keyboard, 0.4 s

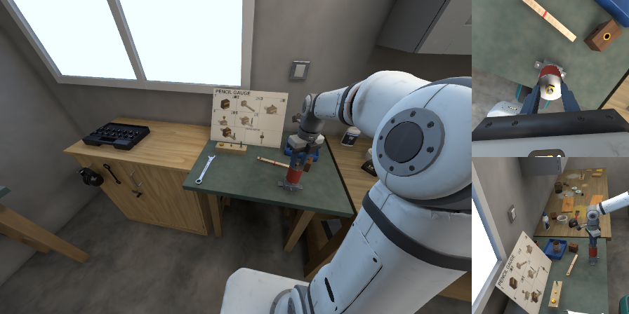R 240 415 447, 0 100 -1, 96 0 29, 37. Camera 558, 0 65 76, 100 0 0

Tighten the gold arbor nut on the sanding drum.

> a1 r59 s7 z58
